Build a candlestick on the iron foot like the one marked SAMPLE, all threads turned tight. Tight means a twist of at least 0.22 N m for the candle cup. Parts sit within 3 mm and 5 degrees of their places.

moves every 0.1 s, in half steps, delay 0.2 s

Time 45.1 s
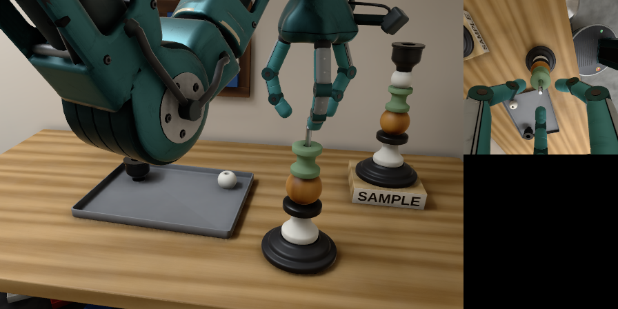C524 R530540385501600500414501449051t500466652i529517652m471517652e486522332

R458526566512500502500
R452552577514500501500
R449568580517498501500
R453574578517498501500
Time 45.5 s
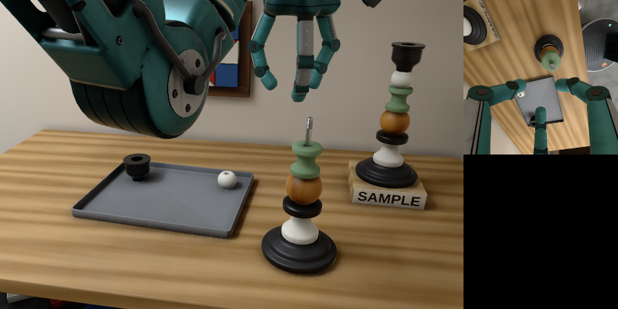C524 R524536395500600506414504449051t500466652i529517652m471517652e484520337

R455578577517500501500
R454580574517500501500
R456580572516498500500
R458578569516498500500
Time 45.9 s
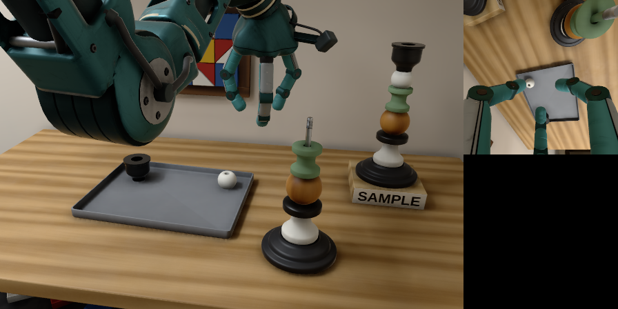C524 R514551412499599517415508449051t500466652i529517652m471517652e478522336

R464568559516500500500
R472554547513500500500
R480538533508500499500
R488524521506500499500
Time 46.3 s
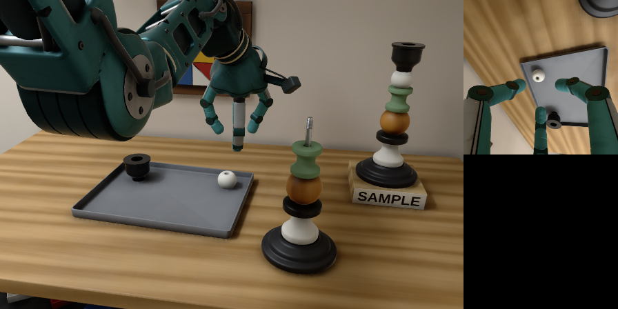C524 R506567426499596527415513449051t500466652i529517652m471517652e474522338

R494512511
hold
R500500500
hold
